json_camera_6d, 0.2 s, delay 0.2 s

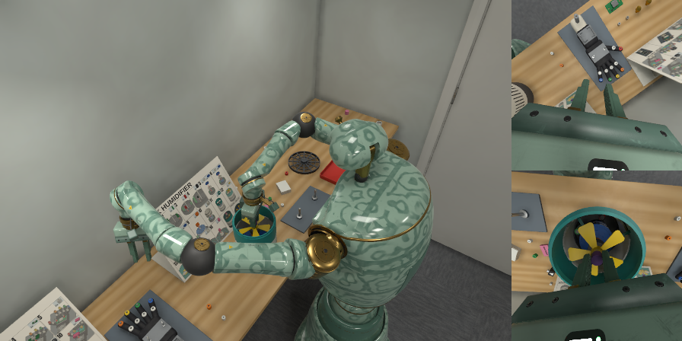R -4 184 1306, 4 71 70, -34 67 -66, 20. L -346 264 1098, 7 91 41, -100 9 -3, 28. Base. Camera 1251, -6 -72 -69
{"right": {"position": [-0.004, 0.184, 1.306], "rotation": [0.938, 0.212, -0.273, -0.343, 0.670, -0.659], "gripper": 0.020}, "left": {"position": [-0.346, 0.264, 1.098], "rotation": [0.062, 0.402, -0.913, -0.995, 0.091, -0.027], "gripper": 0.028}, "base": [0.000, 0.000, 0.000]}

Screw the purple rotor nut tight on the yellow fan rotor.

{"right": {"position": [-0.007, 0.183, 1.311], "rotation": [0.928, 0.230, -0.292, -0.369, 0.664, -0.651], "gripper": 0.000}, "left": {"position": [-0.347, 0.264, 1.098], "rotation": [0.062, 0.402, -0.914, -0.995, 0.092, -0.027], "gripper": 0.028}, "base": [0.000, 0.000, 0.000]}
